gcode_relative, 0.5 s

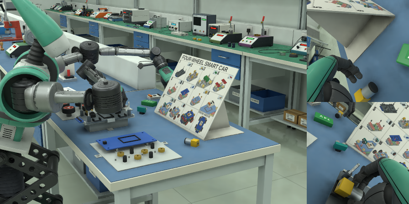R 428 43 69, 12 7 -99, 96 26 13, 18, tips 15 28 124, 24 61 126, 7 62 125, -10 43 56, -22 42 51. L 727 315 40, 24 7 -97, -28 96 0, 49, tips 15 -15 125, 24 -78 125, 7 -79 126, -10 -40 66, -21 -39 59. Base. Camera 281 -1719 583, 17 95 -27, 98 -17 -1

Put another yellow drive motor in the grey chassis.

T1 G91 G1 X2.5 Y0.3 Z-6.5 A-2.1 B6.1 C-0.2 S3.8
T2 G91 G1 X0.0 Y0.0 Z0.0 A0.0 B0.0 C0.0 S48.7
